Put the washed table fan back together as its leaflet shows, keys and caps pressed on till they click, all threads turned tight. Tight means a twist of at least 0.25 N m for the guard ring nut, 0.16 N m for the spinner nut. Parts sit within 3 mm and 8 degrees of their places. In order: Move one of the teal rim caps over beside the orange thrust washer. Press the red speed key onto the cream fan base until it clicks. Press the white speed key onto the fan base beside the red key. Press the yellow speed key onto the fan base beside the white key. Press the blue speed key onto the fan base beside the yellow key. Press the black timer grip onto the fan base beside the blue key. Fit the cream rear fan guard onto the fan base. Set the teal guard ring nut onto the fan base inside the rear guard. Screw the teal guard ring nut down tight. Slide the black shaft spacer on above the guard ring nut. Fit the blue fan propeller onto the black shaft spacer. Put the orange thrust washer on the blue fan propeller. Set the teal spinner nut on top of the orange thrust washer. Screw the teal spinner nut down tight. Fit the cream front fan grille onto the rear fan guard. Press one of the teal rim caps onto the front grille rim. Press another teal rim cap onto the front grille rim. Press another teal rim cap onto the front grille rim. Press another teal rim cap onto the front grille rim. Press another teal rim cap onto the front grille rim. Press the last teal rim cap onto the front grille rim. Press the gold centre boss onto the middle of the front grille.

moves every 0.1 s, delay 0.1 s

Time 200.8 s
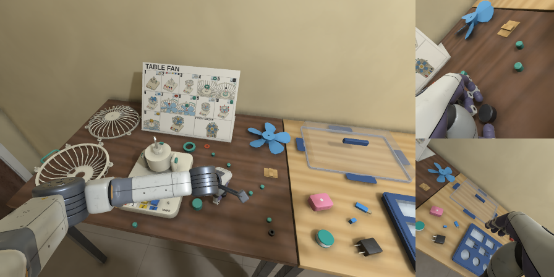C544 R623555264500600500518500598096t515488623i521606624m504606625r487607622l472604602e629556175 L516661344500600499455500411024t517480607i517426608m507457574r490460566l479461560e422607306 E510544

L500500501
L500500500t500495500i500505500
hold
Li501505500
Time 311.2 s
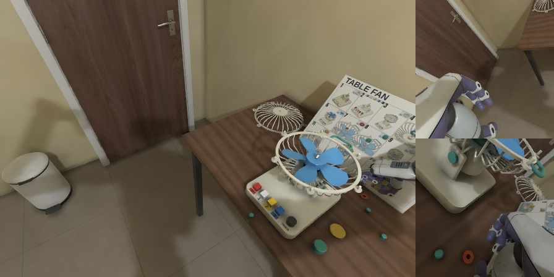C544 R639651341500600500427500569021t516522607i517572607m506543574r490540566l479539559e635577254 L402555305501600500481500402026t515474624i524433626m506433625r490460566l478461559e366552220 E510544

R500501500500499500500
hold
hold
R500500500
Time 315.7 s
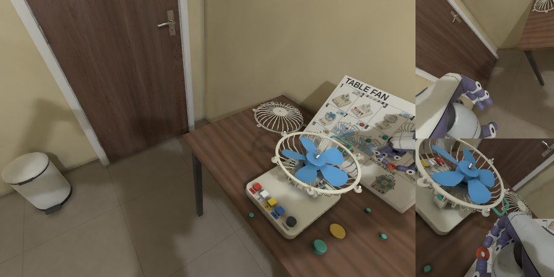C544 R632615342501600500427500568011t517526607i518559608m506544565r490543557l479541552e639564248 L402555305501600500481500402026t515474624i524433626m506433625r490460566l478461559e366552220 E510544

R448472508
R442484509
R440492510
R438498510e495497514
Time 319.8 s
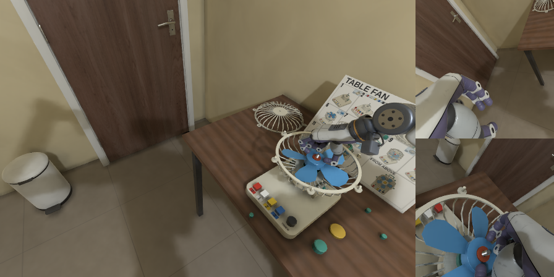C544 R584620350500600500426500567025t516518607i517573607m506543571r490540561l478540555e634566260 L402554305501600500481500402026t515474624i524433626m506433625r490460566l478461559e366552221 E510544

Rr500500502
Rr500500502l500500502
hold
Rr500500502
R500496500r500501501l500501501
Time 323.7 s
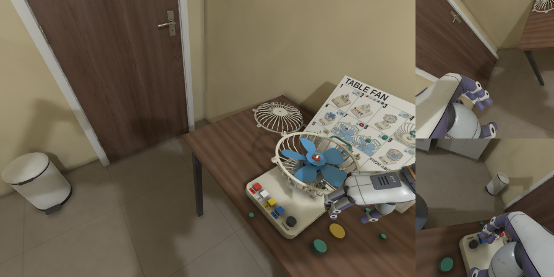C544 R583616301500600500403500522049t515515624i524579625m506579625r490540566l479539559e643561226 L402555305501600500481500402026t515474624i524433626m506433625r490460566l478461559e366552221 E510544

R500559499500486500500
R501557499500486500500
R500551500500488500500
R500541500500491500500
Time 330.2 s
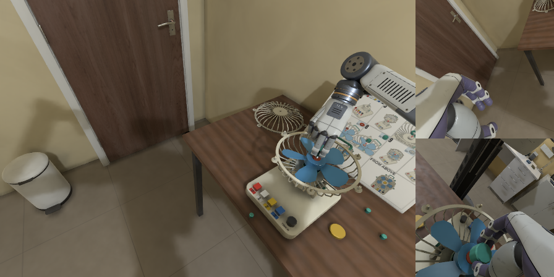C544 R585609348500600500432500427025t515526624i524565625m506566625r490543556l478541551e609561291 L402555305501600500481500402026t515474624i524433626m506433625r490460566l478461559e366552221 E510544

R500506500
Rt500516496m500491496
hold
hold
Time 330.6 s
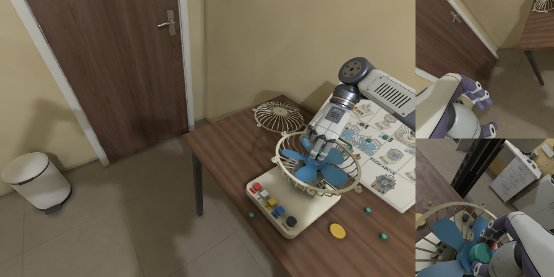C544 R585612348500600500432500427025t515525624i524565625m506566625r490543556l478541551e609562291 L402555305501600500481500402026t515474624i524433626m506433625r490460566l478461559e366552221 E510544

R500501501500522499500
R500501501500545499500e533505471
R500501501501561500500
R500501501501564501500
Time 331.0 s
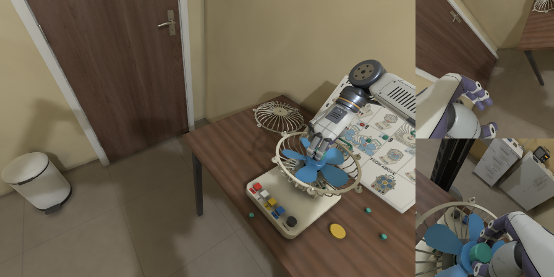C544 R585612349501600500411501454025t515525624i524565625m506566624r490543556l478541551e614563287 L402555305501600500481500402026t515474624i524433626m506433625r490460566l478461559e366552221 E510544

R500501501501564501500e543501448
R500501501501563500500
R501501501501560500500
R501501501501557501500
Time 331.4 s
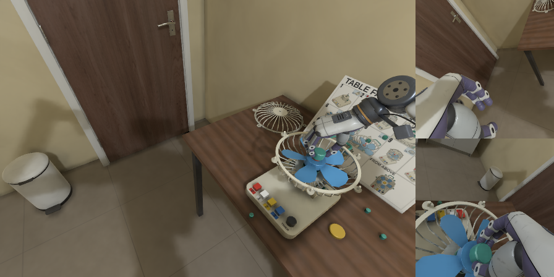C544 R585612349501600500406501533025t515525624i524565625m506566624r490543556l478541551e630564269 L402555305501600500481500402026t515474624i524433626m506433625r490460566l478461559e366552220 E510544

R501501501501552501500e516488471
R501501501501549500500
R501501501500547500500
R501501501500547500500
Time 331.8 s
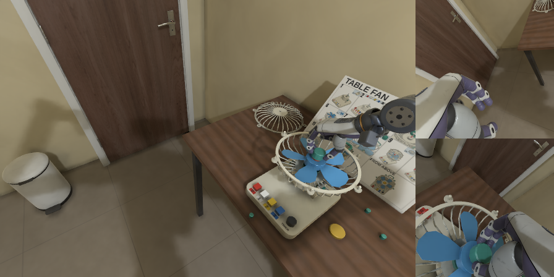C544 R585612349501600500446500584025t515525624i524565625m506566624r490543556l478541551e636560257 L402555305501600500481500402026t515474624i524433626m506433625r490460566l478461559e366552220 E510544

R501501501500548500500
R501501501500550500500
R501501501500555500500
R502501501500560500500
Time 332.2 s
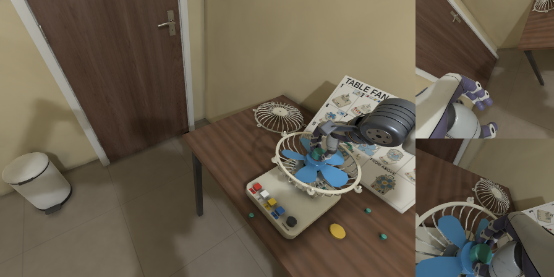C544 R585612349500600500505500600025t515525624i524565625m506566624r490543556l478541551e636559258 L402555305501600500481500402026t515474624i524433626m506433625r490460566l478461559e366552220 E510544

R502501500500563500500
R501501500500557500500t500511498i499496499m500495499e473502541
R501500500500537499500t500503500i500499500m500499500
Rt500499500i500502500m500502500
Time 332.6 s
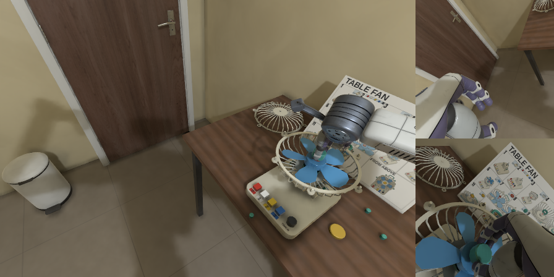C544 R585612349500600501575500566026t514524624i524565625m506566625r490543556l478541551e627560273 L402555305501600500481500402026t515474624i524433626m506433625r490460566l478461559e366552220 E510544

Rt501497500i500504500m500504500
Rt501494500i500509500m500507500r500499501l500500501
Rt500494500i500510500m500507501r500498503l500499503
Rt500496500i500506500r500497504l501497504
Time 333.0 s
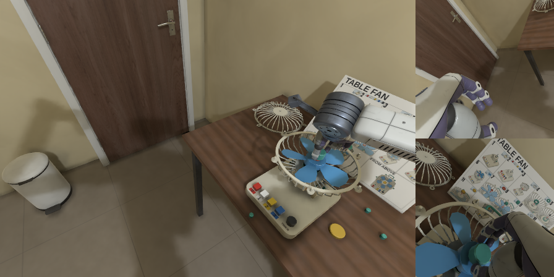C544 R585612349500600500577500564037t515520624i524571625m506572625r490543556l478541551e626560274 L402555305501600500481500402026t515474624i524433626m506433625r490460566l478461559e366552221 E510544

Rt500499500m500502500r500498506l501498505
R500500500500493500500r500499504l500499503
R500501500500473500500t500501500l500500502
R500501499499452500500r500500502l500500502
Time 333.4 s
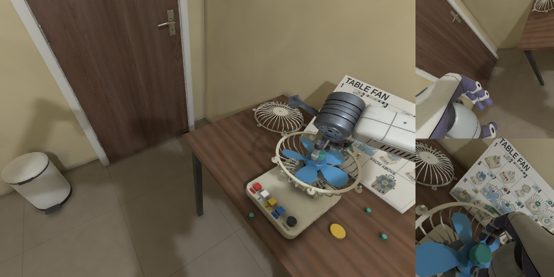C544 R585612349500600500569500573043t515518624i524575625m506575625r490540562l478539556e628560272 L402555305501600500481500402026t515474624i524433626m506433625r490460566l478461559e366552220 E510544

R501499499499440501500r500500502
R500497499500438501500r500500502l501500502e523494460
R500497500501442501500r500500502e516490470
R500498500501448501500l500500501
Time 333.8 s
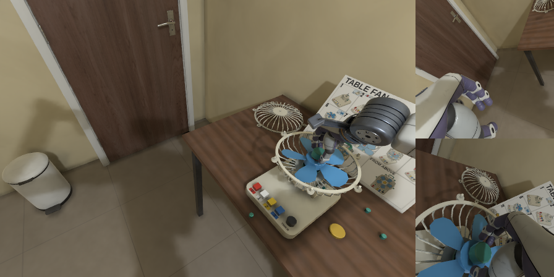C544 R585612349501600499508501600042t515518624i524575625m506575625r490540565l479539558e634560261 L402555305501600500481500402026t515474624i524433626m506433625r490460566l478461559e366552221 E510544

R500499500501452501500l500500501
R501499501501453501500
R500500501501453501500
R500500501500452501500e493506514
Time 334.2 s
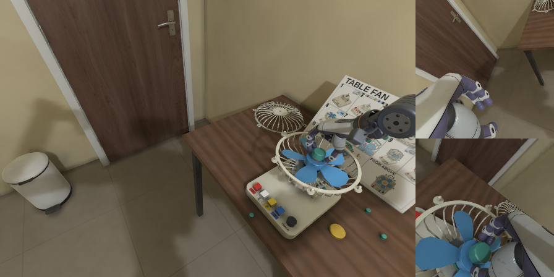C544 R585612349501600500442501582042t515518624i524575625m506575625r490540566l479539560e636559257 L402555305501600500481500402026t515474624i524433626m506433625r490460566l478461559e366552220 E510544

R499500500500450501500
R500499501500446501500e482506533
R500500500500442500500
R500500501500438500500
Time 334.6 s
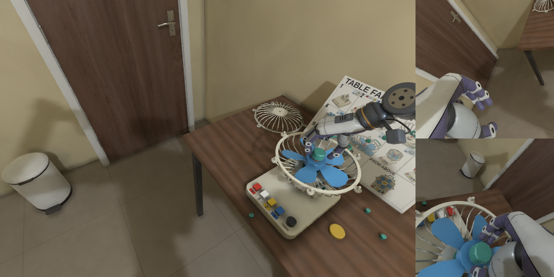C544 R585612349500600500404500527042t515518624i524575625m506575625r490540566l479539560e630562267 L402555305501600500481500402026t515474624i524433626m506433625r490460566l478461559e366552220 E510544

R499502500500436500500e460503552
R499503500499436500500
R500502500500436499500
R500500500499446499500t500505500i500495500m500496500e457493538
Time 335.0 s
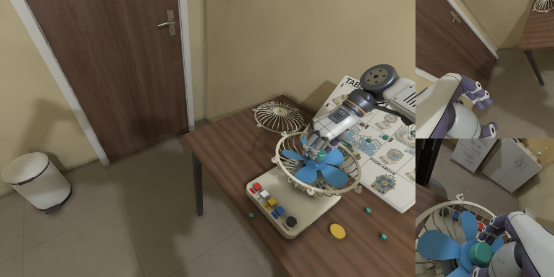C544 R585613349499600500410499457042t515518624i524575625m506575625r490540566l479539560e620563281 L402555305501600500481500402026t515474624i524433626m506433625r490460566l478461559e366552220 E510544

R500499500499468499500
Rt500505500i500495500m500496500
Rt500504500i500495500m500496500
Rt500504500i500495500m500496500
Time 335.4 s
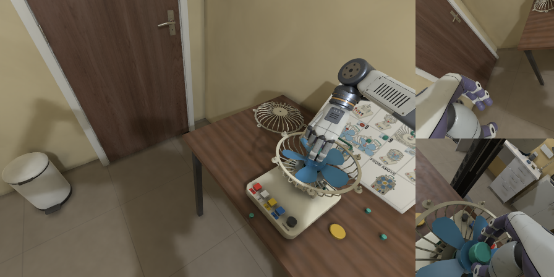C544 R585613349499600500432499426031t515523625i524569625m506570625r490540566l479539560e609561291 L402555305501600500481500402026t515474624i524433626m506433625r490460566l478461559e366552220 E510544

Rt500505500i500495500m500496500
Rt500499500i500495500m500495500
Rt500505498i499498499m500498499
Rt501512497i499495498m500496498r500500497l500501498
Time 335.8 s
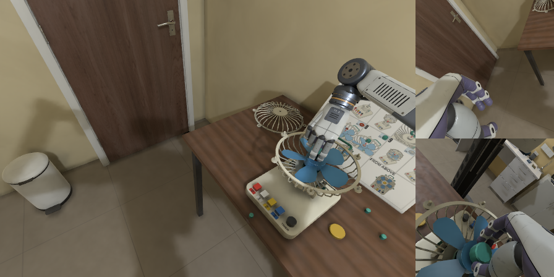C544 R585613349500600500432500427028t515524625i524566626m506567625r490540566l479539560e609561291 L402555305501600500481500402026t515474624i524433626m506433625r490460566l478461559e366552220 E510544

Rt501520495i498493498m500494497l501500497
Rt501518496r500500497l501501497
Ri499491498m500492498r500500497l501501497
R499499500r500500497
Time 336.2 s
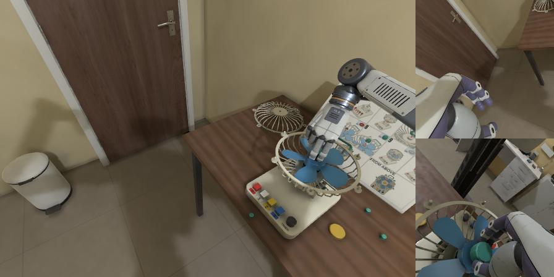C544 R585613349500600500432500427025t515527624i524566625m506568625r490540563l479540557e609561291 L402555305501600500481500402026t515474624i524433626m506433625r490460566l478461559e366552220 E510544

Rr500500497l500500498
Rr500500497l500500498
R500500500500502500500
R500500500501520500500r500501498l500501498
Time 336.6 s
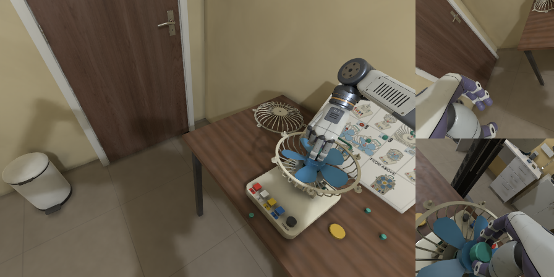C544 R585613349500600500432500427025t515527624i524566625m507567625r490540559l479540554e609561291 L402555305501600500481500402026t515474624i524433626m506433625r490460566l478461559e366552220 E510544

R500500500501542500500
R500500500500558500500e544505459
R500500500500562500500m499492497r500501499l500501499
R500500500500564500500e543498449
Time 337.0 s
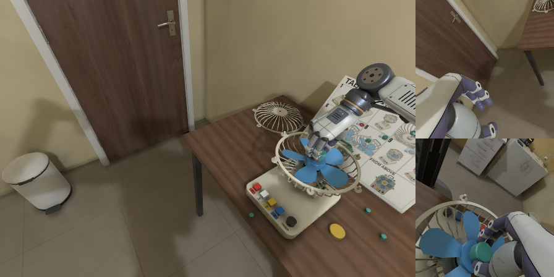C544 R585613349500600500404500471025t515527624i525566625m507567625r490541558l478541552e618563283 L402555305501600500481500402026t515474624i524433626m506433625r490460566l478461559e366552220 E510544

R500500501501564500500
R500500501501560501500r499501499l500500499
R500500501501555501500e522490463
R501500501501550501500
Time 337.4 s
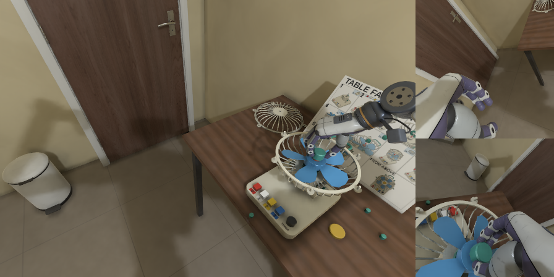C544 R585613349501600500412501548025t515526624i525566625m506567625r490542556l478542551e632562265 L402555305501600500481500402026t515474624i524433626m506433625r490460566l478461559e366552221 E510544

R501500501501547500500
R501500501501545500500
R500501501500545500500
R500501501500546500500e499506501
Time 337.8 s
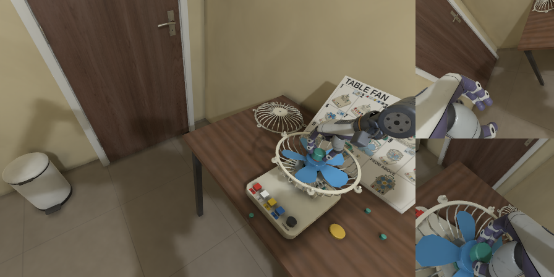C544 R585613349500600500462500592025t515526624i525566625m506567625r490542556l478542551e637557256 L402555305501600500481500402026t515474624i524433626m506433625r490460566l478461559e366552220 E510544

R501501501500549500500
R501501501500554500500
R501500501500560500500
R501500501500563500500e477503540
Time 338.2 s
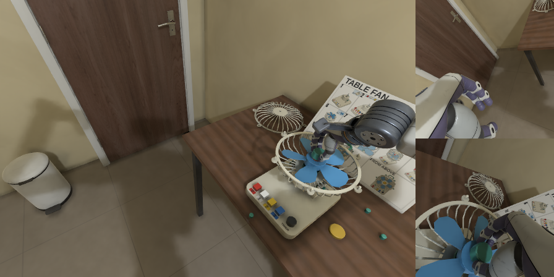C544 R585613349500600500528501596025t515527624i525565625m506567625r490542556l478542551e634560262 L402555305501600500481500402026t515474624i524433626m506433625r490460566l478461559e366552220 E510544

R501500501500561499500t501513496i498494498m500494498
R501500500500543499500t501505499i499498499m500498499
R501500500500522499500t500499500i500501500m500501500
Rt500498500i501503500m500503500
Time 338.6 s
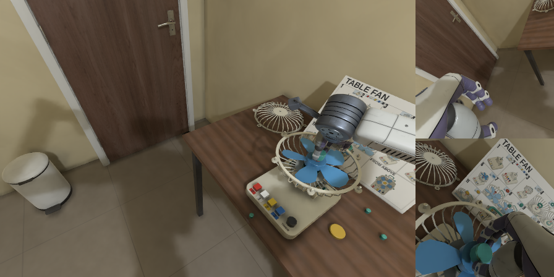C544 R585613349500600500576500565027t515525625i524566625m506568625r490542556l478542551e626562274 L402555305501600500481500402026t515474624i524433626m506433625r490460566l478461559e366552220 E510544

Rt500496500i501505500m500505500
Rt500493500i500510500m500508500r500498503l500499501
Rt500493499i499507500m500505500r500498506l501498505
Rt500497500m500503500r500498506l501499504
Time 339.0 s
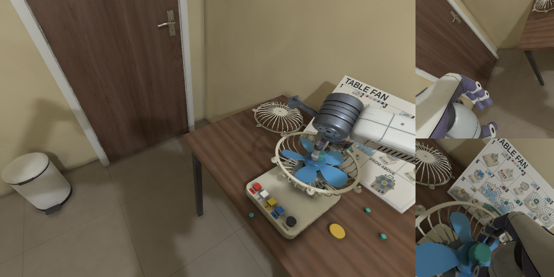C544 R585613349500600500577500564042t515518624i524575625m506575625r490541559l478541552e626562274 L402555305501600500481500402026t515474624i524433626m506433625r490460566l478461559e366552220 E510544

R499500500500497500500r500500503l501498504
R500500500500479500500r500500502l500499504e512496484
R500500500500457500500r500500502l500499504 Le500500499
R501499499500442500500
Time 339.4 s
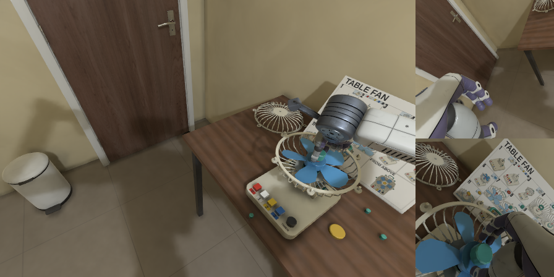C544 R585614349500600500560500580043t515518625i524575625m506575625r490540563l478539558e629561269 L402556305501600500481500402026t515474624i524433626m506433625r490460566l478461559e366552220 E510544

R501498498500437501500r500500502e524495459
R501497500500442501500r500500502e519490466
R500498501501447501500
R500499501501451501500
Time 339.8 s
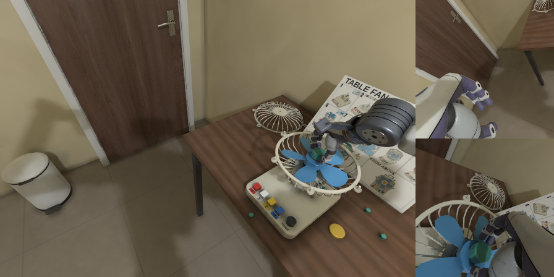C544 R585612349501600499497501600043t515518625i524575625m506575625r490540565l478539559e635559259 L402555305501600500481500402026t515474624i524433626m506433625r490460566l478461559e366552220 E510544

R501499500501453501500
R501499500500454501500
R500499501500454501500e495505510
R499500501500451501500e490504520
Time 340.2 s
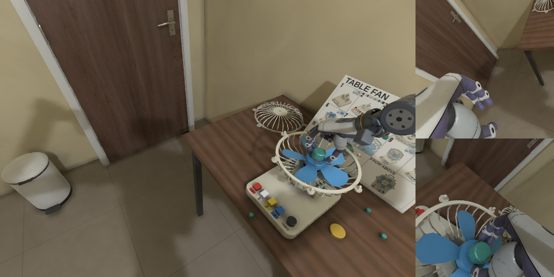C544 R585612349501600499435501576043t515518625i524575625m506575625r490540566l478539559e636559258 L402555305501600500481500402026t515474624i524433626m506433625r490460566l478461559e366552221 E510544

R500500501500448501500
R500500500500443500500
R500500500500439500500e471506543
R499501501500437500500
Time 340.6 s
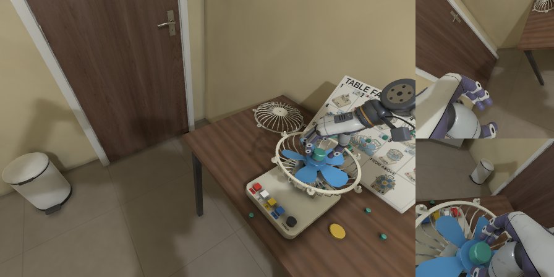C544 R585612349500600500403500525043t515518625i524575625m506575625r490540566l478539559e631562266 L402555305501600500481500402026t515474624i524433626m506433625r490460566l478461559e366552220 E510544

R499502501500436500500
R499502500500436500500e453496550
R500501500499440499500t500506500i500496500m500495500
R501499500499459499500
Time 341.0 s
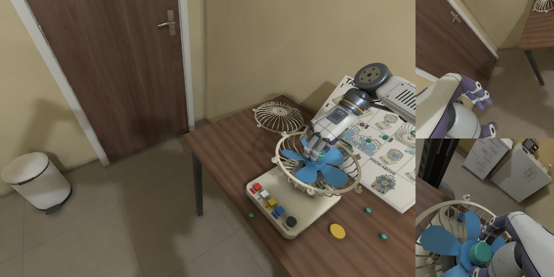C544 R585613349499600501416499446043t515518625i524575625m506575625r490540566l478539559e617562284 L402555305501600500481500402026t515474624i524433626m506433625r490460566l478461559e366552220 E510544

Ri500495500m500495500
Rt500505500i500496500m500495500
Rt500505500i500496500m500495500
Rt501500500i500496500m500495500
